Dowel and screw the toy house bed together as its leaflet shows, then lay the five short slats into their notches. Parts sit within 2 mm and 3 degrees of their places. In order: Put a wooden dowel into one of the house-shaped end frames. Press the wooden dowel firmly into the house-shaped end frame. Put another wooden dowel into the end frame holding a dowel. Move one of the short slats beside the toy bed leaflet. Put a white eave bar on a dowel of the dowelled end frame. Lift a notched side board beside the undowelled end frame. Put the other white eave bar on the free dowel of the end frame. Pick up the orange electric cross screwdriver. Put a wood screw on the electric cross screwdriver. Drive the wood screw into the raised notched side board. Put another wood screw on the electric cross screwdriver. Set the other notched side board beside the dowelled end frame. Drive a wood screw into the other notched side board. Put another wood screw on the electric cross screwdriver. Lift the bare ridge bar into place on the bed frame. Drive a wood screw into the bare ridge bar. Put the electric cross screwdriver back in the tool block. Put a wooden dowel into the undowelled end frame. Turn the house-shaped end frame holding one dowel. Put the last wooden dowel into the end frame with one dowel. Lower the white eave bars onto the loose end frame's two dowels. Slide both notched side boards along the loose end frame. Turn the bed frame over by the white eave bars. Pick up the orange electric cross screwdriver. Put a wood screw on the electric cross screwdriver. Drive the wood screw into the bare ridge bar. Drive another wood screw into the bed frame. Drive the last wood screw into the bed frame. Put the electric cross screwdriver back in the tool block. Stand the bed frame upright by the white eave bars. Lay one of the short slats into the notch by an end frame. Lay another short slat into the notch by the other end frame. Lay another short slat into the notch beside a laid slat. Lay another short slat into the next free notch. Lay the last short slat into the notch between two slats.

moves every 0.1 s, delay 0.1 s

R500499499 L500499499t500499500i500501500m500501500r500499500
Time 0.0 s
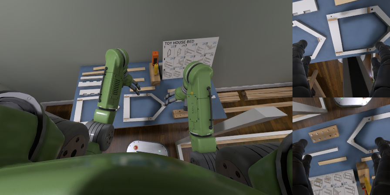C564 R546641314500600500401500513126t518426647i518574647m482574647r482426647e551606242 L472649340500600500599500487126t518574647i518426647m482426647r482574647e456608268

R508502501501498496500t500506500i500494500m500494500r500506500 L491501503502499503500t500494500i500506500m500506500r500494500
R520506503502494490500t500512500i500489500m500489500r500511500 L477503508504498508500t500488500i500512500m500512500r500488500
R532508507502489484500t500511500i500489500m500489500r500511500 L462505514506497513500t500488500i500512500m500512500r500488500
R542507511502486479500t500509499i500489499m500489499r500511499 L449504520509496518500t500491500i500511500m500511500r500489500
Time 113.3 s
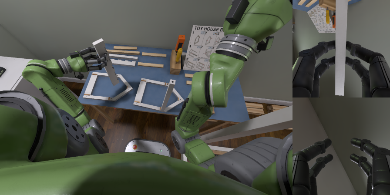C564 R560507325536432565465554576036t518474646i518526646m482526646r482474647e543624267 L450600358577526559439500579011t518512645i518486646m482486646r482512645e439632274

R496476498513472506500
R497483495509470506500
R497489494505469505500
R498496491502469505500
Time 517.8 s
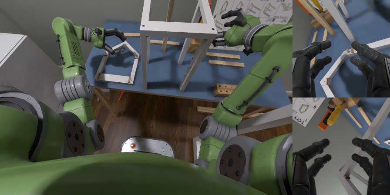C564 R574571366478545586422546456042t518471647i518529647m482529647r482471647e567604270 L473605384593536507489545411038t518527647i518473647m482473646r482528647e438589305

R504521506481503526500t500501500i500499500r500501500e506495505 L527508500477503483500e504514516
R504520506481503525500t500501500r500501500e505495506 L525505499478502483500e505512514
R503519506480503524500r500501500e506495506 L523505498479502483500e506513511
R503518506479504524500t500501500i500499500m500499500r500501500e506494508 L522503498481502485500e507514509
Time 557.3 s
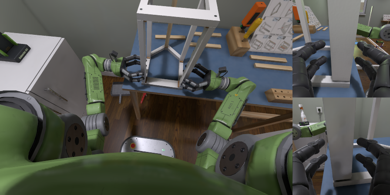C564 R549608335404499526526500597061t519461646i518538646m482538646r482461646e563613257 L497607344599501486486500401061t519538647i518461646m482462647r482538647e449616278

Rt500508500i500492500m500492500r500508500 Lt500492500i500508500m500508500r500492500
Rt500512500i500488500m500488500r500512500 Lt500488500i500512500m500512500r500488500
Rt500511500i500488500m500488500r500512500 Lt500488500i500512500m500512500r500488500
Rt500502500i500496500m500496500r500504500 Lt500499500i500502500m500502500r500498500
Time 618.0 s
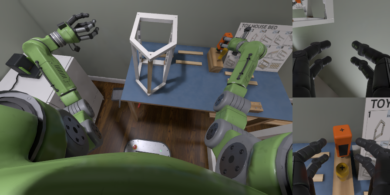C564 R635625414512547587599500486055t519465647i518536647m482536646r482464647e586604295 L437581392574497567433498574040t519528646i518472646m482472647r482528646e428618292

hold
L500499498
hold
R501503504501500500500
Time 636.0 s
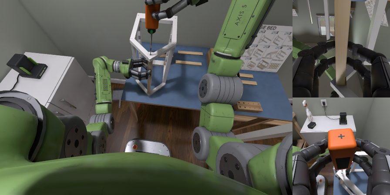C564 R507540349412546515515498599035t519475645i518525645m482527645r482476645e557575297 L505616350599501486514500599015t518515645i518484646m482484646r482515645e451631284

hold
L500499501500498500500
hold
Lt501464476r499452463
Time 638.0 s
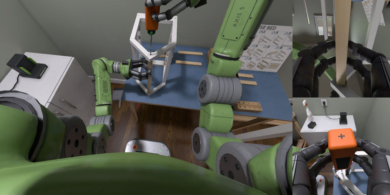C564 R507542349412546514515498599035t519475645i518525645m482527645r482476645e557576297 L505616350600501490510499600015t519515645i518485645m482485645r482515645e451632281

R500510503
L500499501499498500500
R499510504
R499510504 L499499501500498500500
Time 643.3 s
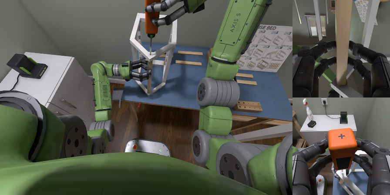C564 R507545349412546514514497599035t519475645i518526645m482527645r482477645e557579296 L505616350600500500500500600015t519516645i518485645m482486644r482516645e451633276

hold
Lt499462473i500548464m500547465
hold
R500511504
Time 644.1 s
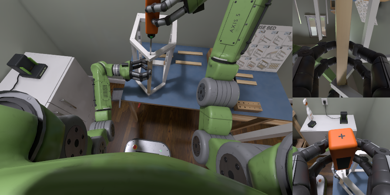C564 R507545349412546514514498599035t519475645i518526645m482527645r482477644e557579296 L505616350600500500500500600015t518516645i518485645m482485644r482516645e451633276

R500514506
R500514506
Ri500447465m500446465r500549467
R500514507
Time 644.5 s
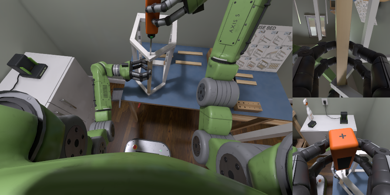C564 R507545349412545513514497599035t519476644i518527646m482529646r482478644e557579297 L505616350600500500500500600015t518516645i518485645m482485644r482516645e451633276

hold
R500514506 Li500547465m500547466r500450457
L499499503500497500500
R500515506
hold
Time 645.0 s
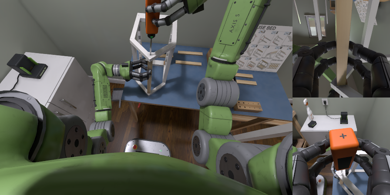C564 R507545349412545513513497599035t519476644i518527646m482529646r482478644e557579297 L505616350600500500500500600015t518516645i518485645m482485644r482516645e451633276

hold
hold
hold
hold
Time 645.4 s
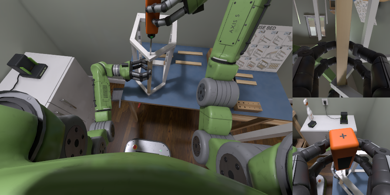C564 R507545349412545513513497599035t519476644i518527646m482529646r482478643e557579297 L505616350600500501499500600015t518516645i518485645m482485644r482516645e451634276

R500516507
L499499503500497500500
hold
hold
R499513507 L499499503500501500500
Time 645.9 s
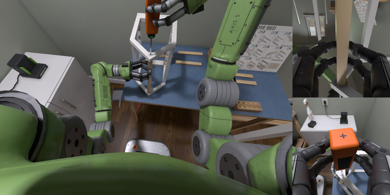C564 R507545349412545513513497599035t519476644i518527646m482529646r482478643e557579297 L505616350600501501499500600015t518516645i518485645m482485644r482516645e451634276

R499510506 L499499503500504500500t500462472i500547466m500547467r500450456
R499508505 L499499503500505500500
R500505504 L499499502500506500500
R500502502 L500499501500507500500
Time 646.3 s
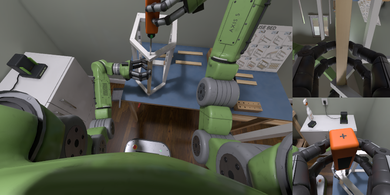C564 R507545349412546513514498599035t519476644i518527646m482529646r482478643e557579296 L505616350600500494506500600015t518516645i518485645m482485645r482516645e451633279

R500499501 L500499501500506500500i500548464m500548465r500451457
R500496499 L499499500500503500500
R500492498 Lt500464474i500550463m500549463r500452459
R500487497e500492505
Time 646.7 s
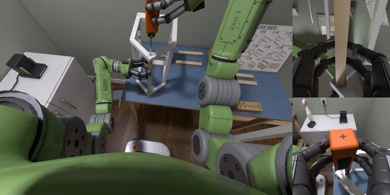C564 R507544349413547514516500599035t519476644i518527646m482528646r482478644e557577295 L505615349599500485515500599015t518514644i518484646m482484646r482515644e451631283

R500485497e501491507
R500489498
L500499498500500500500
hold
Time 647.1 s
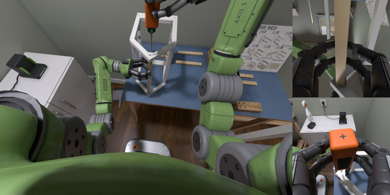C564 R507540349413547515516499599035t519476644i518527646m482528646r482478644e557574297 L505616349599500485515500599015t519515644i518484646m482484646r482515644e451631283

hold
R502489497500506500500
R505480496500513500500
R518483492501521500500
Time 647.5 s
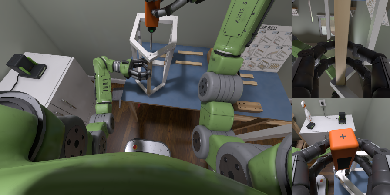C564 R507538349413547517520500598035t519476644i518527646m482528646r482478644e557574296 L505616349599500485515500599015t519515644i518484646m482484646r482515644e451631282

R534494490501527500500e512513485 Le500499501
R549504488501527500500e519520484 Le500498501
R557512488500524500500e524523484 Le500498500
R559517489500520499500e526522482 Le500498500
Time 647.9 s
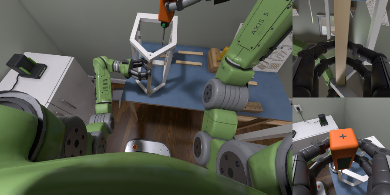C564 R521535347425546547553499585035t519476644i518527646m482528646r482478644e562578290 L505615349599500485515500599015t519515644i518484646m482484646r482515644e451630283

R559519489500518499500e524521478 Le500498500
R558521489499516499500e522520475 Le500498500
R557522489499515499500e520519475 Le500498500
R558523490500515499500e518519476 Le500498500
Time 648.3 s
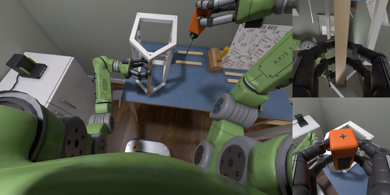C564 R549544342443546568576499564035t519476644i518527646m482528646r482478644e575589278 L505615349599500485515500599015t519515644i518484646m482484646r482515644e451629283

R558523490500514499500
R557523490499513499500
R557524490499513499500 Lt500464475i499550462
R557525490500513500500
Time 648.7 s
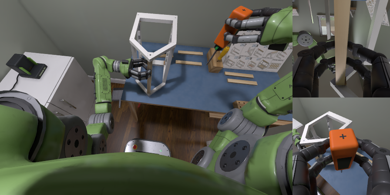C564 R575554339459547578588498547035t519476644i518527646m482528646r482478644e580597268 L505615349599500485515500599015t519515644i518484646m482484646r482515644e450629283

R557525490500513500500
R557524490500514499500
R557525490500514499500
R556526490500513499500
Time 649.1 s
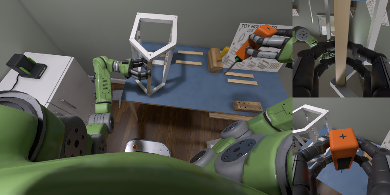C564 R597563335474546585595498531035t519476644i518527646m482528646r482478644e583602262 L505615349599500485515500599015t519515644i518484646m482484646r482515644e450629283

R556526490500513500500
R556526491500514500500
R556526491500514499500
R555526490500514499500
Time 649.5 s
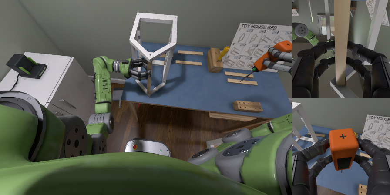C564 R625576331493547588600498509035t519476644i518527646m482528646r482478644e587609257 L505615349599500485515500599015t519515644i518484646m482484646r482515644e450629283

R555526490500515499500
R555527490500516499500 Lm499549462r499452460
R554528491500517499500
R553529491500518500500
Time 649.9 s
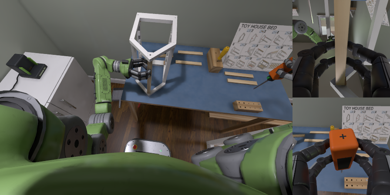C564 R650588327513547587599498487035t519476644i518527646m482528646r482478644e590614254 L505615349599500485515500599015t519515644i518484646m482484646r482515644e450629283

R552530491500519499500
R550532492501523499500
R546534493501526499500
R532532495500527499500
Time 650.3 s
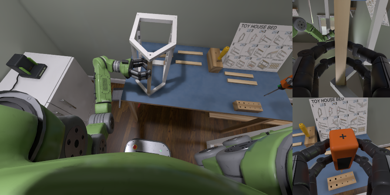C564 R673602324538547580591499458035t519476644i518527646m482528646r482478644e589619254 L505615349599500485515500599015t519515644i518484646m482484646r482515644e450629283

R516529497500525499500e487509503 Le500504501
R505528499500516499500
R499526499500507498500
R498516499
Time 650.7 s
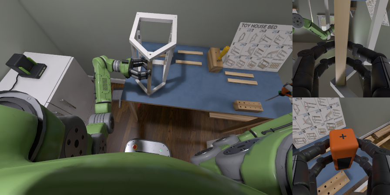C564 R681613322559547566576498435035t519476644i518527646m482528646r482478644e583622255 L505615349599500485515500599015t519515644i518484646m482484646r482515644e450629283

R498505499
hold
R498498500500501500500
hold
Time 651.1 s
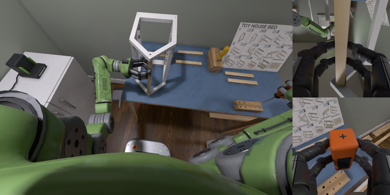C564 R681618322560546565574497433035t519476644i518527646m482528646r482478644e580624254 L505615349599500485515500599015t519515644i518484646m482484646r482515644e450629283

R499498499
hold
hold
R498497499 Li499550461
hold
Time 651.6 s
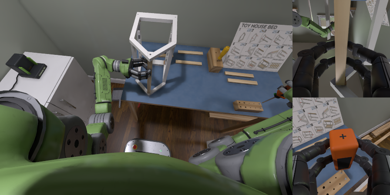C564 R681618323561546565574497433035t519476644i518527646m482528646r482478644e580624254 L505615349599500485515500599015t519515644i518484646m482484646r482515644e450629283

R498497499
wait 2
R498501500
R498504500501499499500
R499505500 Lt500464476m499550461r500452461
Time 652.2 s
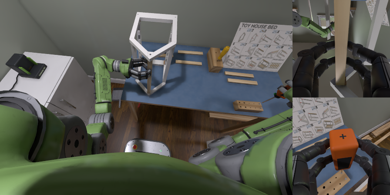C564 R681618323561546565574497433035t519476644i518527646m482528646r482478644e580624254 L505615349599500485515500599015t519515644i518484646m482484646r482515644e450629283

R499504499
R498504499
R498504498
R499503499
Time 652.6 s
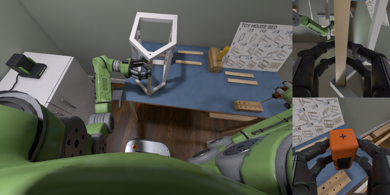C564 R681621323560546565574497433035t519476644i518527646m482528646r482478644e579625254 L505615349599500485515500599015t519515644i518484646m482484646r482515644e450629283

R499504499
hold
hold
R499499499
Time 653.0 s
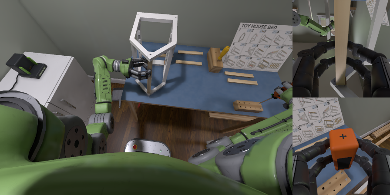C564 R681621323561545566574497433035t519476644i518527646m482528646r482478644e579626254 L505615349599500485515500599015t519515644i518484646m482484646r482515644e451629283

R499494499
R500487499
R499481499
R498478499t500537480r500549466
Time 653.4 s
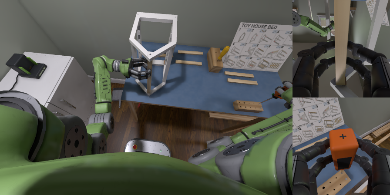C564 R681619323560546565574497433035t519476644i518527646m482528646r482478644e579625254 L505615349599500485515500599015t519515644i518484646m482484646r482515644e450629283

R498475499500500500500
R499477499
R499481499
R499489499
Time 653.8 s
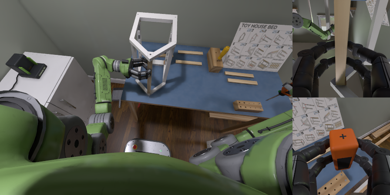C564 R681610323560546565574497433035t519476644i518527646m482528646r482478644e583621255 L505615349599500485515500599015t519515644i518484646m482484646r482515644e450629283

hold
hold
R498503498
R498509498
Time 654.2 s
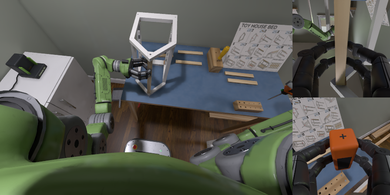C564 R681608323560546565574497433035t519476644i518527646m482528646r482478644e583621255 L505615349599500485515500599015t519515644i518484646m482484646r482515644e450629283

R499518498500501500500
R499522499
R498516499
hold
